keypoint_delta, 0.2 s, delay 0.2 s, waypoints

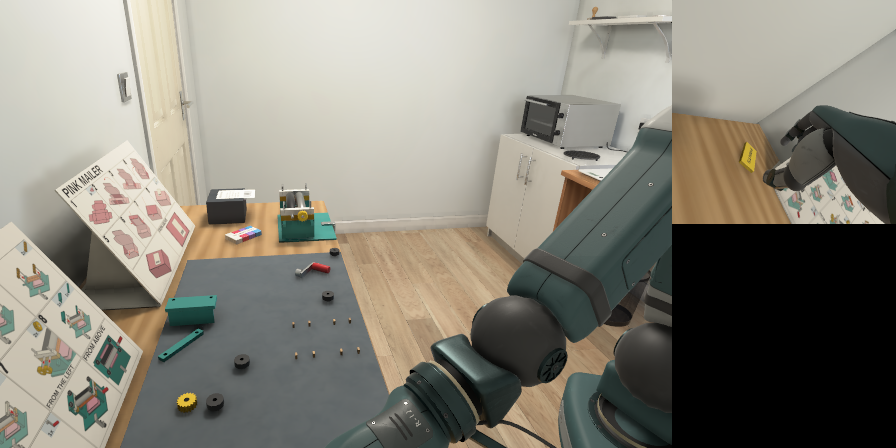R -17 360 206, -52 84 -12, -67 -50 -55, 29, tips 15 16 124, 15 77 126, 6 44 75. Base. Camera 527, 0 39 92, 100 -1 0

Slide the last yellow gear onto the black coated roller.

R476497525509502489508507505t500500500i500500500m500500499
